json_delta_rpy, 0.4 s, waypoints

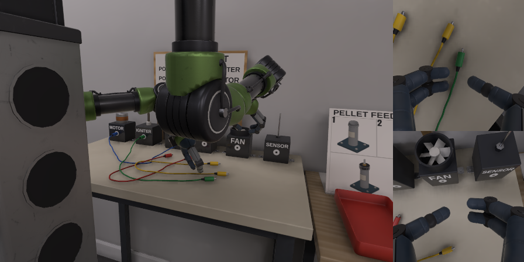R 523 -238 128, 52 -2 -85, -2 -100 1, 24, tips 0 -21 130, 12 20 130, -12 20 130. L 334 -139 39, 23 -34 -91, -80 -60 2, 25, tips 0 22 130, 12 -21 130, -12 -21 130. Base. Camera -303 -366 312, 91 34 -22, 35 -93 2

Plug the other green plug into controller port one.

{"right": {"position": {"x": -0.1, "y": -0.2, "z": 0.1}, "thumb": {"thumb_x": 0.0, "thumb_y": 0.1, "thumb_z": 0.1}, "index": {"index_x": 0.0, "index_y": 0.0, "index_z": 0.2}, "middle": {"middle_x": 0.0, "middle_y": -0.2, "middle_z": -0.1}}, "left": {"position": {"x": 11.1, "y": -19.1, "z": -16.4}, "rotation": {"roll": 13.2, "pitch": 8.1, "yaw": -0.2}, "thumb": {"thumb_x": 0.0, "thumb_y": 0.1, "thumb_z": -0.3}, "index": {"index_x": 0.0, "index_y": -0.8, "index_z": 0.2}, "middle": {"middle_x": 0.0, "middle_y": 0.1, "middle_z": -0.1}}, "base": {"forward": 0.1, "left": 0.0, "turn_left": 0.0}}
